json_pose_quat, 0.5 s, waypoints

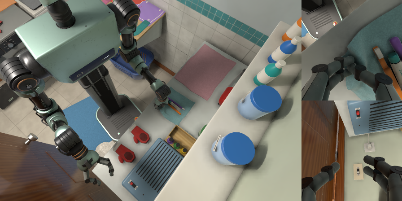R 511 -261 1211, 77 0 -64, 0 100 0, 45, tips 0 -32 145, 12 31 146, -12 30 146. L 349 232 882, 1 -2 -100, 46 89 -2, 0, tips 0 0 141, 12 -4 144, -12 -3 144. Base. Camera 617 -85 2033, -28 24 -93, 65 76 0
{"right": {"position": [0.511, -0.261, 1.211], "rotation": [0.422, 0.000, 0.907, 0.000], "gripper": 0.045, "thumb": [0.000, -0.032, 0.145], "index": [0.012, 0.031, 0.146], "middle": [-0.012, 0.030, 0.146]}, "left": {"position": [0.349, 0.232, 0.882], "rotation": [0.006, 0.234, 0.972, -0.010], "gripper": 0.000, "thumb": [0.000, 0.000, 0.141], "index": [0.012, -0.004, 0.144], "middle": [-0.012, -0.003, 0.144]}, "base": [0.000, 0.000, 0.000]}

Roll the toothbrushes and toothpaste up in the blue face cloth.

{"right": {"index": [0.012, 0.031, 0.147], "middle": [-0.012, 0.031, 0.146]}, "left": {"position": [0.344, 0.246, 0.909], "rotation": [-0.001, 0.135, 0.991, -0.001], "thumb": [0.000, -0.010, 0.135], "index": [0.012, 0.007, 0.139], "middle": [-0.012, 0.006, 0.139]}}
